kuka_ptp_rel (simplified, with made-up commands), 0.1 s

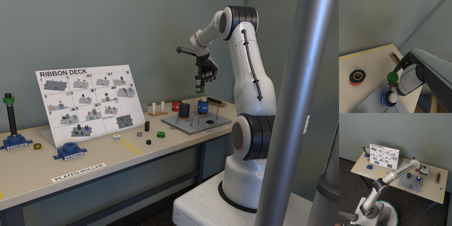R joints 35 33 73 -43 53 36, 645 -488 141, 1 -2 -100, 35 -94 2, 24, tips 22 35 176, 22 96 178, 9 64 89, -15 60 80, -31 60 72. Torso joints 428. Base. Camera -204 604 450, 67 -68 -32, -70 -71 5

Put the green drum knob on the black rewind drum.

PTP_REL {A1 -1.23, A2 -3.28, A3 4.97, A4 -0.31, A5 -1.99, A6 1.53}
GRIP(8.7)
